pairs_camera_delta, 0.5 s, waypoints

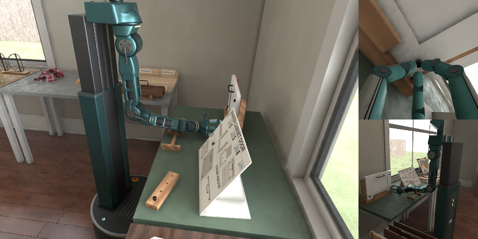R 252 53 1289, 99 8 -11, -10 -4 -99, 11, tips 0 -13 153, 13 7 152, -12 7 153. Base. Camera 712, 2 -88 -47

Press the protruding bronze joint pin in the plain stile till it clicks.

position x=+8 y=+0 z=-1 grip=-11 thumb thumb_x=+0 thumb_y=+7 thumb_z=-2 index index_x=-8 index_y=-5 index_z=-3 middle middle_x=+9 middle_y=-5 middle_z=-3 | base forward=+0 left=+0 turn_left=+0.0
